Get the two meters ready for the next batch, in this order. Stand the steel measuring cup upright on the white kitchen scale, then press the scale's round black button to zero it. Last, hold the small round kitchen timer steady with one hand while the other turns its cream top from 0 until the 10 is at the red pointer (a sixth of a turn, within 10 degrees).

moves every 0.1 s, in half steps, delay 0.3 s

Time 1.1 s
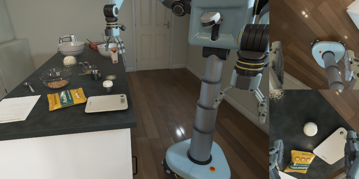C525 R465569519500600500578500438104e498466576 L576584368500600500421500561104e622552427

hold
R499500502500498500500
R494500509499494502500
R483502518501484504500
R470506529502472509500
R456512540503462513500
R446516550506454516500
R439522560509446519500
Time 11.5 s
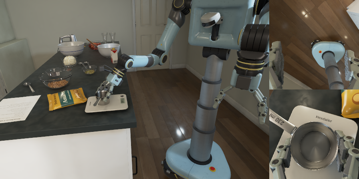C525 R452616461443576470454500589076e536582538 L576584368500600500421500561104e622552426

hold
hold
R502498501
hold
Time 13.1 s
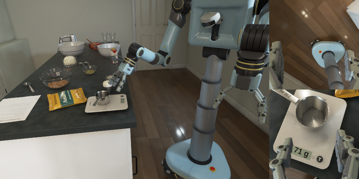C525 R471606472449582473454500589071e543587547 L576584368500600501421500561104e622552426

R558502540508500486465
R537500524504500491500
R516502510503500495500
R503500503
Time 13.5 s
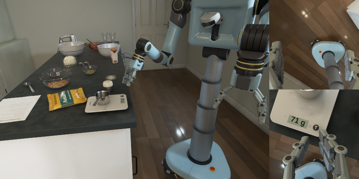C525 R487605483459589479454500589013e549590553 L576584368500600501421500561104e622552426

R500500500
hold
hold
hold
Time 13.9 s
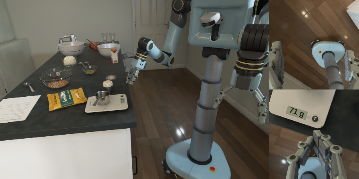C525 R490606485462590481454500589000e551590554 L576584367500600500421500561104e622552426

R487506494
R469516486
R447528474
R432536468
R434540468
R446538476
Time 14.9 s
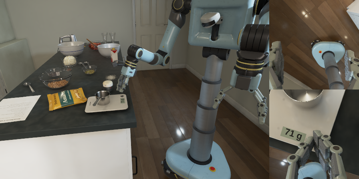C525 R475615477463591481454500589000e542587549 L575584367500600500421500561104e622552427

R502510501
hold
hold
R501488502
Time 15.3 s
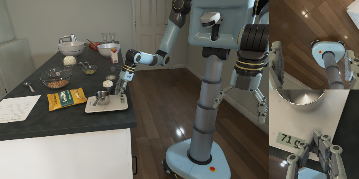C525 R474620477462591481454500589000e542587549 L576584368500600500421500561104e622552427

R499468504501500498540
R489444518502502494540
R478434536506504487540
R461442560509504480540
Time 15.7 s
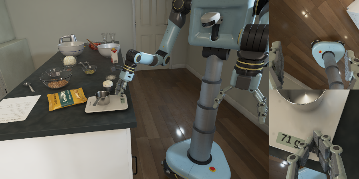C525 R474620477462591481454500589000e542587549 L576584368500600500421500561104e622552426

R449462576513506473540
R442474586514506471540
R442476586514506471540
R445476585514506471528
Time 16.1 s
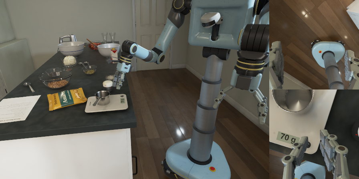C525 R470609483469594484456501590031e531582552 L576584367500600500421500561104e622552426

R450476580513506473500
R458480565510506478500
R471486548508504486500
R485492525504502491500
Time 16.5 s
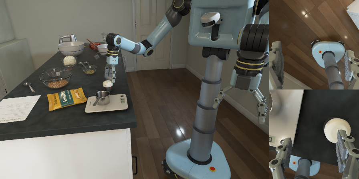C525 R459604500488599494460501592087e514571561 L576584368500600500421500561104e622552426

hold
hold
hold
hold
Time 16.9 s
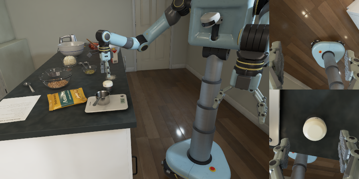C525 R452601510500600499463501593087e508564563 L575584368500600500421500561104e622552426

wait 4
R502520501
R501542502
R501560504
R501560504
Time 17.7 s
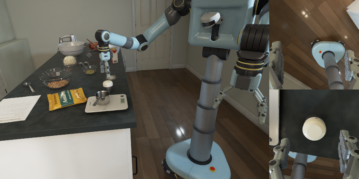C525 R452601510500600500463501593087e508563563 L575584368500600500421500561104e622552426

R501550502
R502534501499500502460
R500520500499500502460
R500510500499500502460
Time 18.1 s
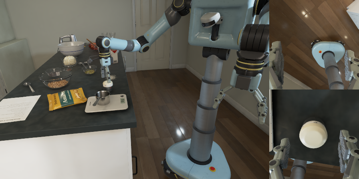C525 R453611510501600500463501593087e510566563 L575584368500600500421500561104e622552426

R500504500500500500468
hold
hold
hold
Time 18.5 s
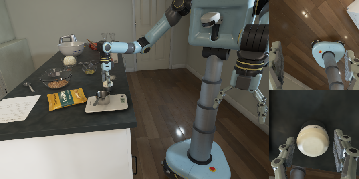C525 R453617510500600500463500593064e512568563 L576584368500600500421500561104e622552426

hold
R502482501 L493506511505502505500
R505464497 L482512522511504513500
R517448475495502497500 L471522538517506521500
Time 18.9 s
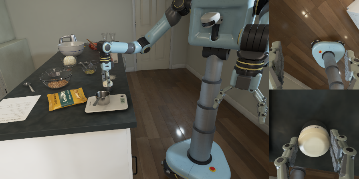C525 R453616510500600499463501593058e512568563 L576584368500600500421500561104e622552426

R536450451489504489500 L465526547522508526500
R552466429482504483500 L461528554527508530500
R559486416478504482500 L459526553529508532500
R563496411476504479500 L461524554529506532500
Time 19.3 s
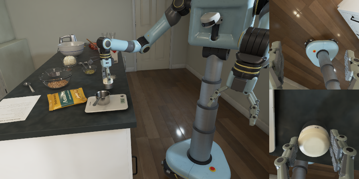C525 R455610507502600497464503593058e511567563 L571587373491599509424487563104e623554427

R565496412475504479500 L463518552529506532500
R567490412475504477500 L466512551529504532500
R568488415477504477500 L466506551529504532500
R568482415477504477500 L470502552529502530500
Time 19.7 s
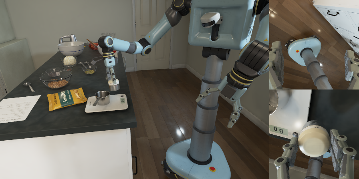C525 R466607491514597483468521592058e512569556 L563592383472592528432460562104e626558429

R569478417478504475500 L473496549529502530500
R571472419479504476500 L475492547529500530500
R572470422480502474500 L479486542531500531500
R572466424480502474500 L482484539532498529500
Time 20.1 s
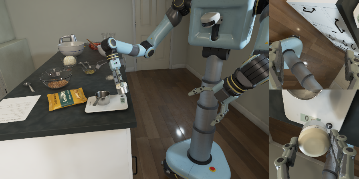C525 R479605473528590467475540588058e516571548 L557593394455577546444436553104e629562430

R571462428480502472500 L485480535532496529500
R572458430482502473500 L487476534532496529500
R574454433482500473500 L492472529532496529500
R573448434482500473500 L496468524532496529500
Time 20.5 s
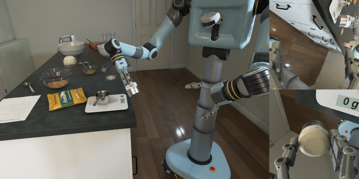C525 R493599457542579455486555583058e521573541 L552590402442556559459417537104e633566432

R572446438483500471500 L497468520532494527500
R573442443485498469500 L500468515532494527500
R573440445485498469500 L503468511533494525500
R572436447485498469500 L509466506533492525500
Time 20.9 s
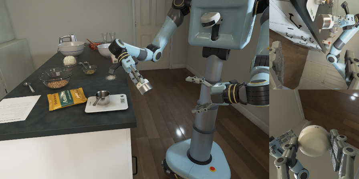C525 R507590444555564446497565576058e525574533 L551585407431529567475405516104e636569434

R571434450485496469500 L510464503533492525500
R570434454487496470500 L512462501533492525500
R567436458489496472500 L511464499531494525500
R552448466490496477500 L509470498525494521500
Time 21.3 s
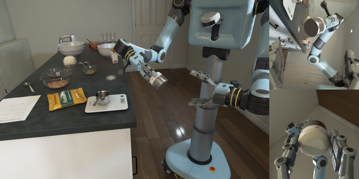C525 R522578432567546441511572569058e531574525 L551579409425502566491401493104e639572436

R537460477492498483500 L508478500521496516500
R520480489496498491500
R507490498499500496500 L501494502505498503500
R500498500 L500498500
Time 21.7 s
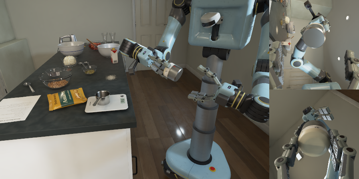C525 R533566424575529441522574564058e536574518 L553572408424478561507404474104e642575438

R499500502
hold
hold
hold
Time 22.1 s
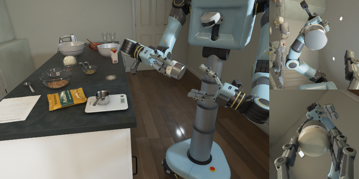C525 R535565423576526441524574563058e538574516 L553571408424474559510405470104e643576439

L501498502
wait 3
L484492514
L466484528
L448476542
L443476545500500500460
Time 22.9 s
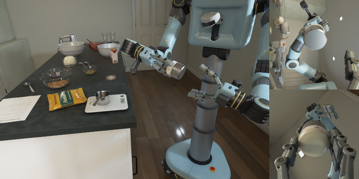C525 R535565423576526441524574563058e538574517 L554571408424474559509405470104e643576440

L451480539500500500460
L466486528500500500460
L484492514500500500460
L495496505500500500466
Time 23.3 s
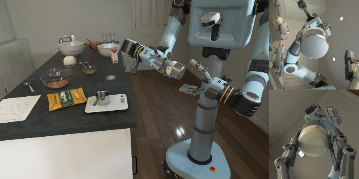C525 R535565423576526441524574563058e538574517 L545567415424474559509405470102e637577444

hold
hold
hold
hold
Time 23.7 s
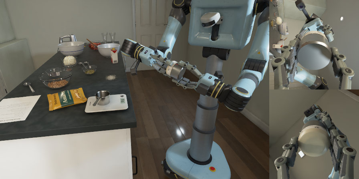C525 R535565423576526441524574563058e538574517 L540566419424474559509405470060e634577447

R502498501513504489500
R502498501526508478500
R500498500540514467500
R499498502547516463500
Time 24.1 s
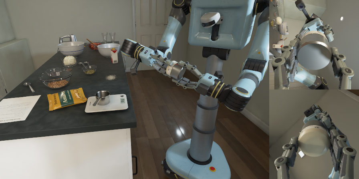C525 R535565423576526440524574563058e538574517 L540565419424474560510405470059e634577447

R499498502555518457500
R501498502555520455500
R502498501555520455500
R502498501552518458500
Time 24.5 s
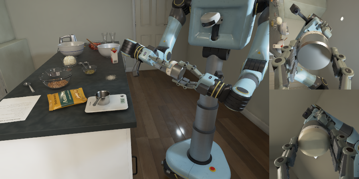C525 R535565423576526441542550576058e538574517 L540565419424474560509405471059e634577447

R500496500545516464500
R500498500535512470500 L501500502
R500498500519508482500
R500498500508504492500
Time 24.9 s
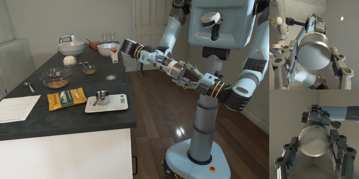C525 R535565423576526441561503579058e538574516 L540565419424474560509405471059e634577447

hold
hold
L501500502500500500540
L501500502500500500540
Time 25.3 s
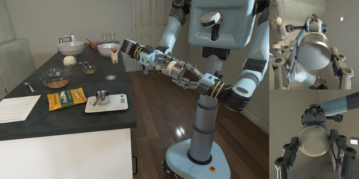C525 R535565423576526441564481575058e538574516 L540565419424474559509405470059e634577447

L502498501499500502540
L502498501499500502531
hold
hold
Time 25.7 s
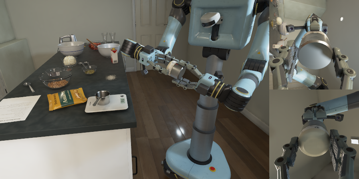C525 R535565423576526441564481574058e538574516 L540566419424474559509405470074e635577447

L502498501
L513502491
R499500504499500502500 L528508480
R487512511502500507500 L549516463
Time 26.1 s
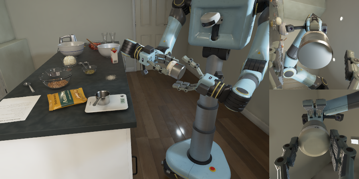C525 R535565423576526440564481574058e538574517 L540566419424473559510405470104e635577447

R472528520505502512500 L564522453
R450548534509504521500 L572524447
R436562545511504528500 L570522448
R426568555512504532500 L556518459
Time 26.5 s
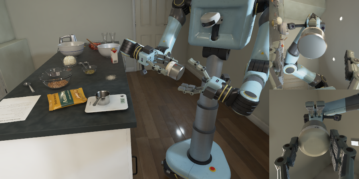C525 R533566424575529441565482574058e537574517 L547568414424473559510405470104e638577444

R423568556514504533500 L541512471
R422566560516502533500 L522506487
R421564564516502533500
R421560566517502531500
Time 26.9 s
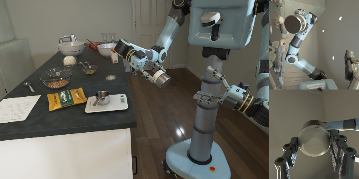C525 R521579433566547442570490571058e532574524 L559572404424473559510405470104e645576437

R421556570517502531500
R420550574519500532500
R422546577519498532500
R421538580519498530500
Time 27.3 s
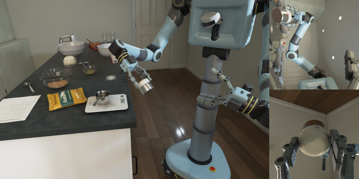C525 R505592446553566447572497569058e526574532 L561573403424473559510405470104e647575436

R422534583520498528500
R423530587521498528500
R425526588522496526500
R427520590524496527500
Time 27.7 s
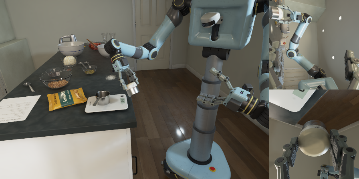C525 R489601462538582458571503570058e520573541 L561573403424473559510405470104e647575436

R426514592524496525500
R429508595524496525500
R429504597524496525500
R431500598525494523500
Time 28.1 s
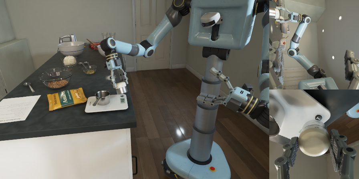C525 R474606480523593472568505573058e516571549 L561573403424473559510405470104e647575436

R433500596525494521500
R443510584522496518500
R456526565519498515500
R476536537512498509500
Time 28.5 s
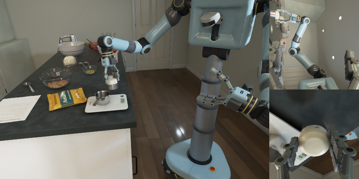C525 R460607499509599489565503576058e511568558 L561573403424473559510405470104e647575436

R491538512
R500532500
R502522499
R502510501
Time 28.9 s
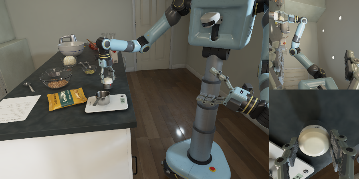C525 R453613511501600500563500578058e510566563 L561573403424473559510405470104e647575436

hold
hold
hold
hold
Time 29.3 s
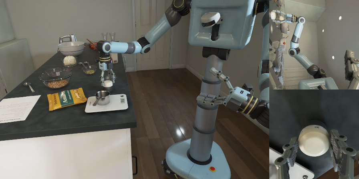C525 R453616510500600500563500578058e512568562 L561573403424473559510405470104e647575436

R502504501499500502529
hold
hold
hold
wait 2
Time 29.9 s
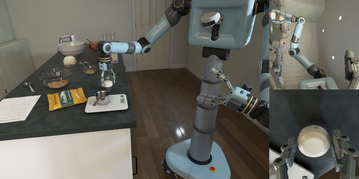C525 R453617511500600500563500578071e512568563 L561573403424473559510405470104e647575436

R500494500
R500478500
R500454500
R502426501
R502408501
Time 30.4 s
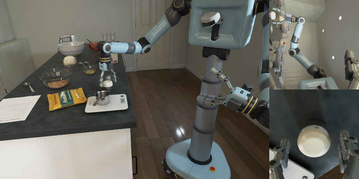C525 R453617510500600500563500578088e512568563 L561573403424473559510405470104e647575436

R501416502
R501436502501500498500
R501466502
hold
